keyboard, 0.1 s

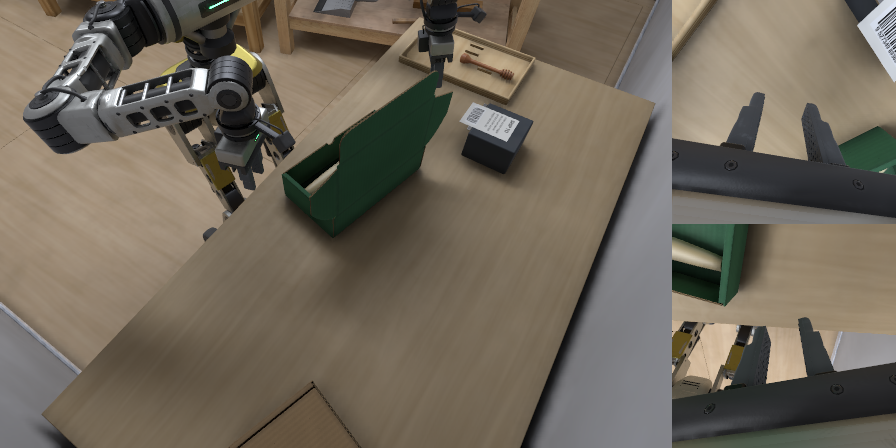R -153 636 515, 0 100 0, -28 0 -96, 30. L 235 689 857, 12 99 -4, -1 -4 -100, 39. Base. Camera 1696, 0 84 54, 100 0 0

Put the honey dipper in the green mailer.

L> d18 f1 w16 e4 l1
